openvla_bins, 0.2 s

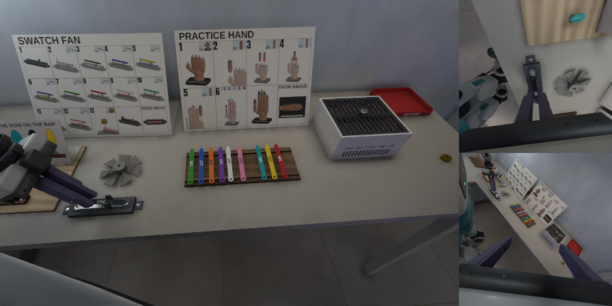R 414 36 94, -37 -9 92, 69 -69 21, 128. L -334 108 528, 43 57 70, -7 -75 66, 12. Base. Head 17 49. Camera 517, 0 -66 -75

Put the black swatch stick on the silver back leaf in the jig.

128 128 128 128 128 128 255 128 135 136 128 128 128 18 128 128 128 128 128
